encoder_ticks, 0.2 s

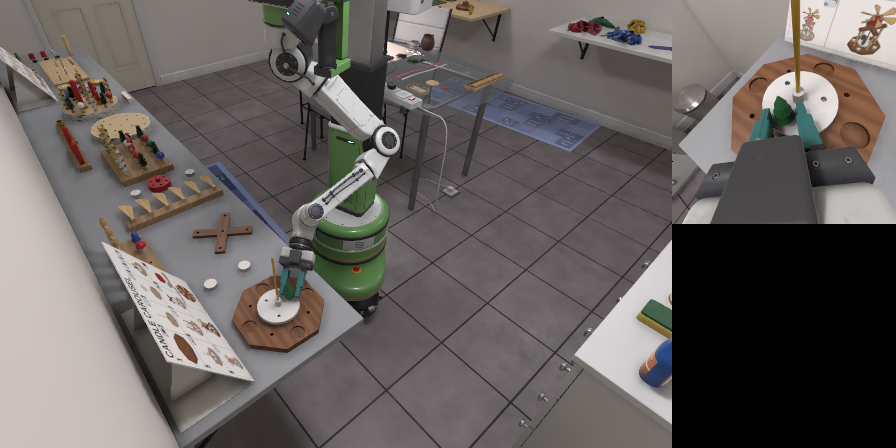R joints -114 53 124 111 9 -37 -65, 708 256 818, 80 28 -53, 35 -94 2, 35. Torso joints 516. Base. Camera 1267 751 1718, -64 -39 -66, -53 85 1
746,2651,3461,3314,2145,1626,1313,35,516,0,0,2048

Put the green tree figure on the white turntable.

747,2652,3461,3314,2145,1625,1311,39,516,0,0,2048
